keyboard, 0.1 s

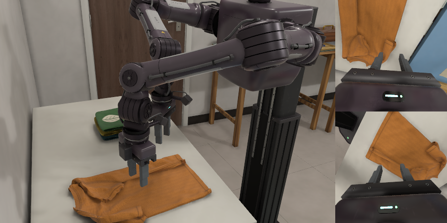R -9 522 874, 3 100 -4, -41 -3 -91, 51. L -74 532 672, 0 100 0, 61 0 -79, 46. Base. Camera 685, 1 44 90, 100 -1 0

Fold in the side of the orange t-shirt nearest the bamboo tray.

R> d11 f4 s5 q3 L> a2 f3 s1 e2 x3
